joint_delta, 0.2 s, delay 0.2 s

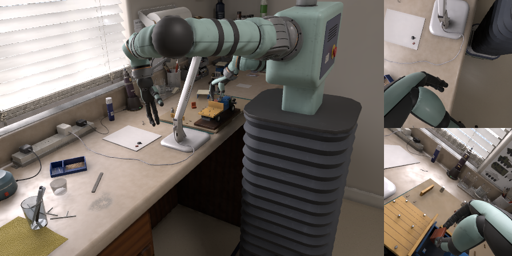R joints 25 39 -50 127 46 -103 106, 367 -102 96, -2 19 -98, 100 -6 -3, 9, tips 13 24 104, 13 54 105, 5 38 53. L joints 68 89 -76 113 134 -114 45, 300 398 231, -71 41 -57, -49 29 82, 81, tips 13 10 103, 18 -89 104, 3 -90 105. Torso joints 408. Base. Camera -273 1112 612, 49 -76 -43, -85 -52 -4

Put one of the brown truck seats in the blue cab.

R498492493489485510497491t500507498i501494499m500500500 B500500500
